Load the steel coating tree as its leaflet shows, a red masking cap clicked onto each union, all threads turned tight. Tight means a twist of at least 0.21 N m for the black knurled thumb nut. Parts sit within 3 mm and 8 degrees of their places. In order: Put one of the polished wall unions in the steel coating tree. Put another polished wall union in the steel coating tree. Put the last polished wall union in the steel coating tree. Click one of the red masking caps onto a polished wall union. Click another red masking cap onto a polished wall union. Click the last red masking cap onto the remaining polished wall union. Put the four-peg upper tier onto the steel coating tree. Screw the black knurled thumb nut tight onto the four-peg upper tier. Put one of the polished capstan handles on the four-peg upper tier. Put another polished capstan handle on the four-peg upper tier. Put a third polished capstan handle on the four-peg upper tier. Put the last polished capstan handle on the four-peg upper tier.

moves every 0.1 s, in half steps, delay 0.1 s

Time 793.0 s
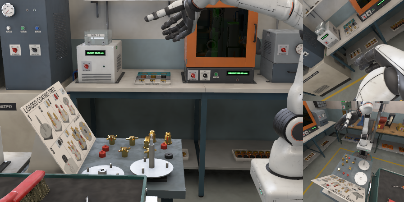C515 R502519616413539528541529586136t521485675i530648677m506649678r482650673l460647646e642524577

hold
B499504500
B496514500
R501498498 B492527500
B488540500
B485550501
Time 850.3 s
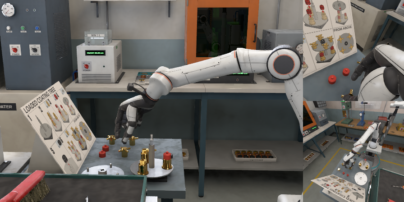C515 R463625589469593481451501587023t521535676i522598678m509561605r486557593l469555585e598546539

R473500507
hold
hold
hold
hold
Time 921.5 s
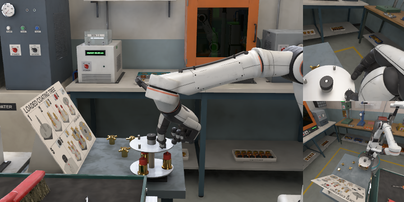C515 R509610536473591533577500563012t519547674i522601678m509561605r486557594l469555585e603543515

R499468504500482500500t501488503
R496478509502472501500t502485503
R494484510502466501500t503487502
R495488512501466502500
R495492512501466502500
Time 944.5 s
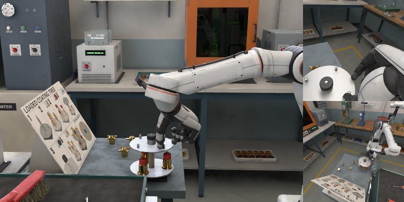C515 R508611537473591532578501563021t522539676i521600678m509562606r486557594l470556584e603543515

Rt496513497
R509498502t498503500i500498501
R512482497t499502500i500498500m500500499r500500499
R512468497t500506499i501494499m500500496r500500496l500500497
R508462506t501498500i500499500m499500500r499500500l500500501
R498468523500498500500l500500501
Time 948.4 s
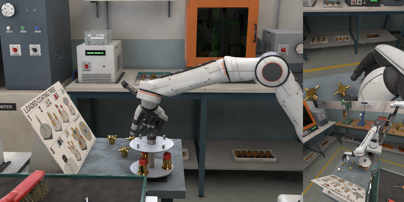C515 R480629613457586527554501584023t521535676i522598678m509562605r486557594l469556584e591550537

R480536518
R487528512
R491520506
R497508503
R500502500
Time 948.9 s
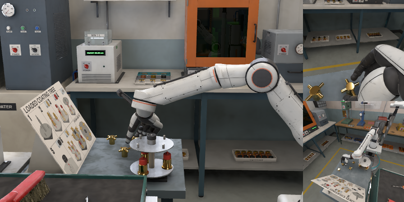C515 R475637617457586527554501584023t521535676i522598678m509562605r486557594l469556584e584556540

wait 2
Rt500505501i500494500
hold
Rt500505500i500494500
Rt500506500i500494500
Rt500506500i500494500
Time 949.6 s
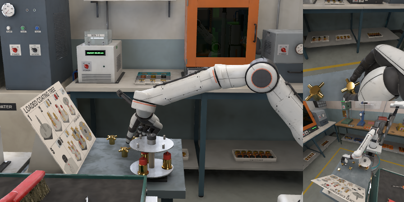C515 R475637617456586527554501584016t521540677i522592678m509562605r486557594l469556584e584556540

Ri500494500
Ri501494500
Rt500504499i500495499
Rt501512496i502489496m500500497r500501497l501500498
Rt502519494i503483494m500499495r500500496l501501496
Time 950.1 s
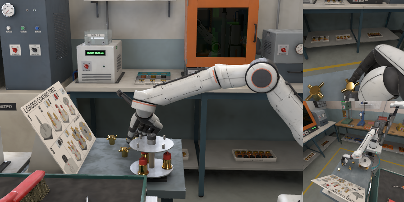C515 R475637617456586527554501584008t521544677i522586679m509562605r486557594l469556584e584556540

R502488499t502520494i503482494r500500496
R503472497i503481494m500500495r500500496l501501496
R504456484m500500495r500500496l501501497
R507450465500504500500r500500496l501501497
R509448444500508500500t502520494m500500496r500501496l500501497
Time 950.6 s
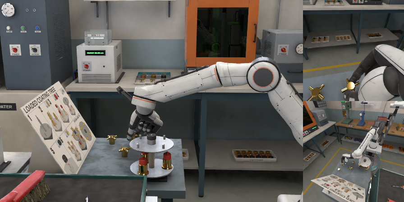C515 R476632615456586527554501584006t521546677i523585678m509562598r486557587l470557579e586555539

R513448426500510500500m500500496r500501496l500500497
R516450413500512500500m500500496r499501496l500501497
R517448408500512500500m500500496r499501497l500501497
R515450409499514498500
R513450411499514498500m500501497r500502498l500501498
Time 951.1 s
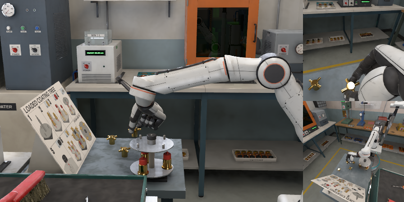C515 R479619596459585531561501579006t521546677i523585678m509562592r486558582l469559574e590550531

R515452409499512498500
R515450411500512500500m500502499r500502499
R515450411500514500500
R514454415499514498500
R512462424498510499500
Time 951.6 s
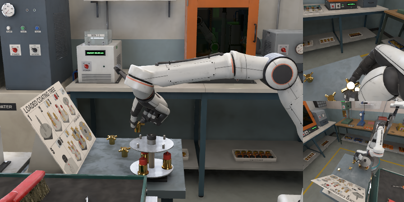C515 R483605572463585537571500571007t521546677i523585678m510564589r486560580l469560572e590550523

R510470439498508501500
R509486458
R506506476
R504514491
hold
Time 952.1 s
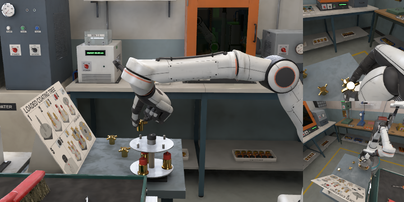C515 R486600557465586538575501567007t521546677i523585678m510564589r486561580l469560572e589551518

hold
hold
hold
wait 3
R501506502500502500500
R500514500
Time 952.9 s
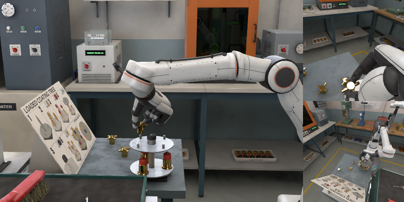C515 R486601557465586538575501566007t521546677i523585678m510564589r486561580l469560572e589551518

R500518500
R502516499
R504518499
R502520499
R502510499500500500500
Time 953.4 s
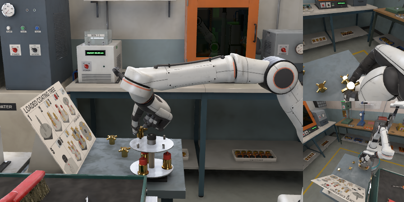C515 R486607557466586539575500566007t521546677i523585678m510564589r486561580l469560572e588551518

Rt503519494r499501499
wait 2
Rt501509498i501490497
R500498500t499500500i500499500r501500500
R500496500t500499500i500501500
Rt500498500i500501500
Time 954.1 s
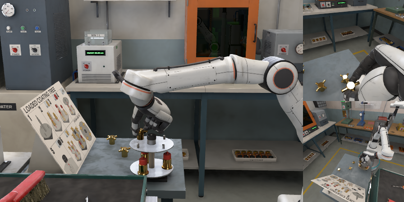C515 R486608556466586539575500566008t521546677i522587679m510564589r486561579l469560572e588551518

R502496501t500498500i500501500
R502492501t500497500i500501500r499500500
R507482496t500492500i499508499m500497504r499498505l501498505
R512474491t500492500i499511499m500499505l500498504
R510470497i499508499m499499510r500496506l501497508
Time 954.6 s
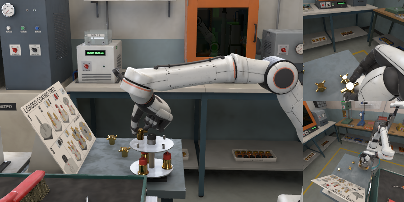C515 R486605556466586539575500566017t521539677i522593678m510562592r486559582l469558575e588551518

R503472512500498500500i499502500m499499509r500498507l500499505
R495482536502494501500i500499500m500500504r500499506l500500504
R489490557503486503500m500500503r500501505l500500502
R485498573503478503500m500500503r500500503l501500502
R479502584504472505500m500500503r500500503l501500502
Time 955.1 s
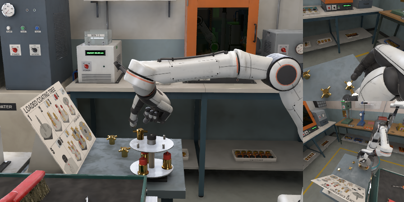C515 R484601564462585537570500571023t521535677i522599678m509561601r486557591l469557582e591549520

R479510591504468507500m500500503l501500502
R479516591505466509500m500501503l500499502
R480522586505466509500
R479530584505466509500
R481536582505466509500l501500500
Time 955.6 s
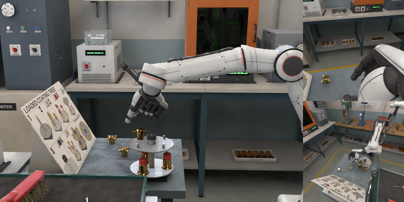C515 R477605587448581527546500589023t521535677i522598678m509562605r486557594l469556584e600544527

R481540582505468509500
R482542579503468510500
R482548579503468510500
R485546575503470510500
R485546568500474508500
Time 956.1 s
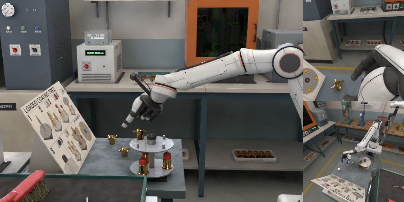C515 R470618608437577511517500599023t521535677i522598678m509562605r486557594l470556584e603543535

R488536555500482508500
R491526542502490506500
R498510521
hold
R502498499
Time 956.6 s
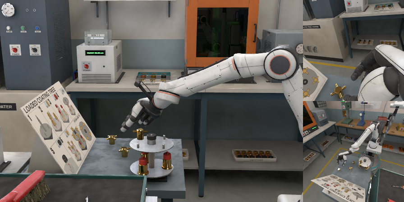C515 R467625618433574503505500600023t521535677i522598678m509562605r486557594l470556584e600546542

hold
hold
hold
R501498498
hold
R501498498
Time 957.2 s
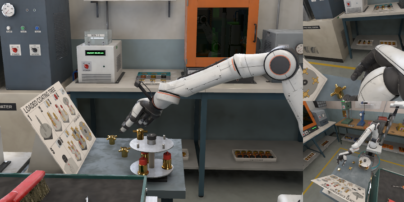C515 R466625618433574503505500600023t521535677i522598678m509562605r486557594l470556584e600546542

hold
hold
hold
R490506503
R479516506
R469528506
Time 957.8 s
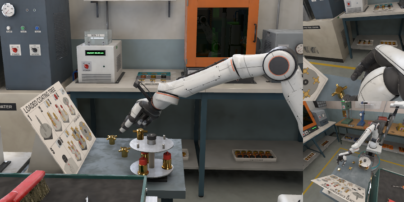C515 R465626618433574503505500600023t521535677i522598678m509562605r486557594l470556584e599547542

R465532508
R466534505
R470532504
R475524501
R484516500
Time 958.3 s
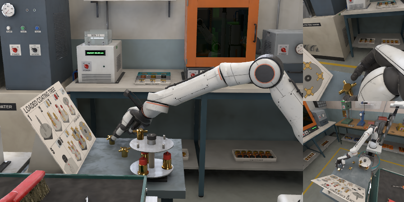C515 R455635620433574503505500600023t521535677i522598678m509562605r486557594l470556584e589553546

R494506500
hold
hold
hold
Rt500505500i499495500
hold
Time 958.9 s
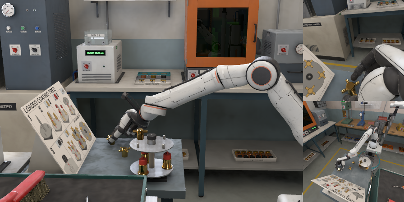C515 R454637620433574503505500600023t521536677i522598678m509562605r486557594l470556584e587555547

Rt500505500i500494500
Rt500504500i500494500
Rt500504500i501494500
Rt500504500i501494500
Rt500504500i501494500
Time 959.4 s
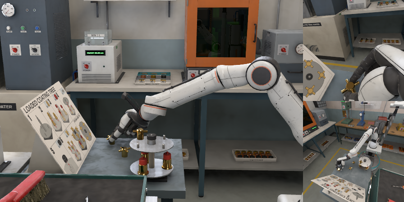C515 R454637620433574503505500600011t521543677i522589678m509562605r486557594l470556584e587555547

Rt500501500i500494500
Rt500504499i500495499
Rt501511497i502489496m500500496r500501497l500500497
Rt502519494i503483493m500499495r500500496l501500496
Rt502519494i503483493m500500495r500500496
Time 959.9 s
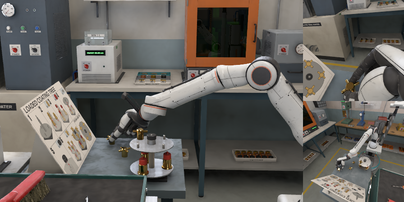C515 R454637620433574503505500600007t521545677i522585678m509562603r486558592l470556583e587555547

R502484499t502519494i503482494m500500495r500500496l501501496
R502464499m500500496r500500496
R504444493500502500500m500500496r500501496l501501497
R512436482500506500500m500500496r500501496l500501497
R522430465500510500500
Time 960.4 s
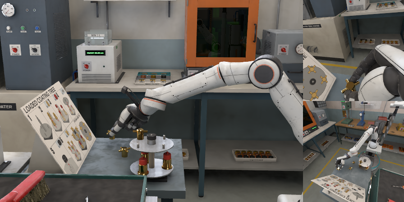C515 R454629619433574504506500600006t522546676i523585678m509562596r486558586l470557577e589554546

R533430445500514500500m500500496r499501496l500501497
R540434427500518500500m500500496r499501496l500501497
R546442419499522498500
R547446415499524498500m500501497r500502498
R547448415499522498500
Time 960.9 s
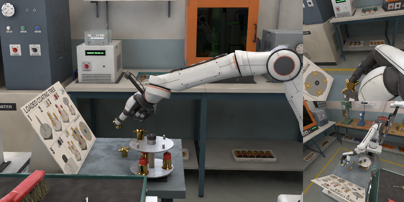C515 R464613603434574515523500597006t522546676i523585678m510562591r486559581l469559573e599545535

R549450414499522498500
R549454414499522498500
R549458412499522498500
R551462412499524498500
R552466411499524498500
